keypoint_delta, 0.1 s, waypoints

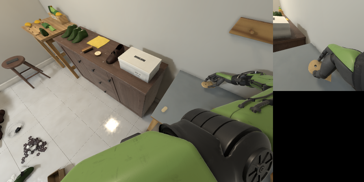R 541 554 413, -41 91 0, -5 -2 100, 24, tips 15 20 124, 15 74 125, 6 45 64, -10 43 57. Base. Head -22 58. Camera 623, 0 85 53, 100 0 0

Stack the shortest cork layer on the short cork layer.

R499466499500501516502501485t501509499i501491499m500500499r500500500 B500500500 E500498
